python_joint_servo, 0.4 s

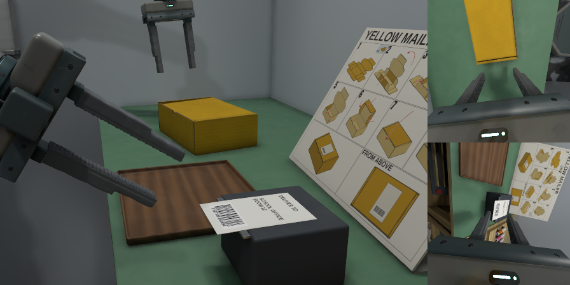R joints 75 61 -121 121 -13 -55 18, 613 -325 132, 82 8 -56, 56 6 83, 45. L joints 62 47 -62 76 74 -83 -52, 708 392 163, 11 -12 -99, -96 -25 -7, 80. Torso joints 837. Base. Camera 594 -750 290, 18 94 -29, 98 -19 -1
right.servo_j([1.301, 1.067, -2.120, 2.118, -0.220, -0.959, 0.312])
right.gripper.move(0.045)
left.servo_j([1.090, 0.818, -1.087, 1.324, 1.291, -1.453, -0.899])
left.gripper.move(0.080)
torso.move(0.837)
base.move(0.000, 0.000, 0.000)

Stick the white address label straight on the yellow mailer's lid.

right.servo_j([1.191, 1.045, -2.082, 2.044, -0.410, -0.974, 0.420])
right.gripper.move(0.041)
left.servo_j([1.090, 0.816, -1.088, 1.320, 1.291, -1.453, -0.901])
